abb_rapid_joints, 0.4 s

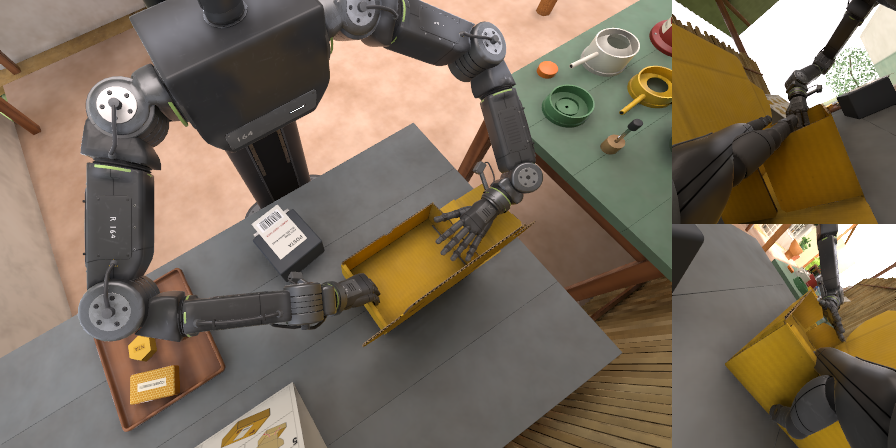R joints 64 38 -90 102 81 -37 -38, 461 -15 21, 20 9 -98, -5 100 8, 3, tips 12 31 103, 20 47 105, 3 47 105, -10 48 102, -23 49 92. L joints 36 59 -60 78 151 -64 -89, 448 229 34, -12 -63 -77, -35 75 -56, 40, tips 58 -74 72, 29 -122 79, 5 -131 83, -19 -123 80, -41 -107 64. Torso joints 709. Base. Camera 577 -101 800, -35 16 -92, 53 85 -6
T_ROB_R: MoveAbsJ [63.9,37.9,-89.9,101.6,80.8,-37.4,-38.4], vmax, fine, tool0;
T_ROB_R: g_MoveTo 3.3;
T_ROB_R: Set_thumb [12.4,31.1,102.7];
T_ROB_R: Set_index [19.6,46.7,104.7];
T_ROB_R: Set_middle [2.9,47.2,105.1];
T_ROB_R: Set_ring [-10.0,48.2,101.8];
T_ROB_R: Set_little [-22.9,49.0,91.7];
T_ROB_L: MoveAbsJ [35.8,59.0,-59.6,77.8,151.1,-63.5,-89.0], vmax, fine, tool0;
T_ROB_L: g_MoveTo 40.0;
T_ROB_L: Set_thumb [58.2,-74.0,72.4];
T_ROB_L: Set_index [28.6,-122.2,79.0];
T_ROB_L: Set_middle [4.8,-131.0,83.4];
T_ROB_L: Set_ring [-19.0,-123.2,80.0];
T_ROB_L: Set_little [-41.2,-107.1,64.1];
Set_torso [709.0];
Set_base [0.0,0.0,0.0];

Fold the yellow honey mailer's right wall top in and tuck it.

T_ROB_R: MoveAbsJ [63.6,38.5,-89.6,101.6,81.9,-37.1,-39.8], vmax, fine, tool0;
T_ROB_R: g_MoveTo 0.4;
T_ROB_R: Set_thumb [17.4,60.1,86.7];
T_ROB_R: Set_index [16.0,29.7,96.5];
T_ROB_R: Set_middle [4.0,36.6,100.7];
T_ROB_R: Set_ring [-10.1,45.5,100.6];
T_ROB_R: Set_little [-23.2,47.6,91.1];
T_ROB_L: MoveAbsJ [28.2,58.9,-51.9,84.9,147.6,-53.9,-84.1], vmax, fine, tool0;
T_ROB_L: g_MoveTo 42.1;
T_ROB_L: Set_thumb [58.5,-72.3,73.2];
T_ROB_L: Set_index [28.5,-123.1,77.7];
T_ROB_L: Set_middle [4.8,-132.2,81.1];
T_ROB_L: Set_ring [-18.8,-124.0,78.8];
T_ROB_L: Set_little [-43.5,-106.1,63.6];
Set_torso [707.6];
